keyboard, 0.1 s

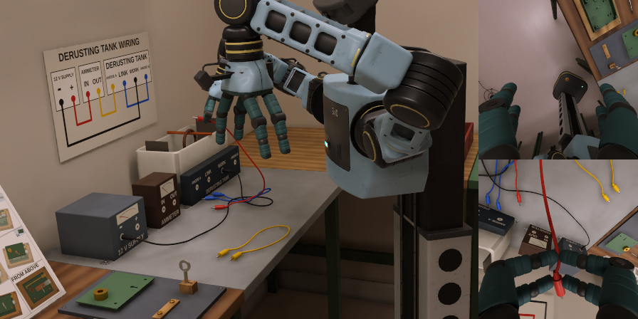R -104 375 1663, -38 93 -2, 6 0 -100, 0, tips 19 -7 109, 19 8 109, -19 12 108, -19 -13 108. L 1 255 1011, 0 100 0, -55 0 83, 112, tips 19 66 131, 19 -66 131, -19 -66 131, -19 66 131. Base. Camera 664, -2 27 96, 100 7 0

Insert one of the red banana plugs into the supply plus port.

R> a4 r18 s11 j1
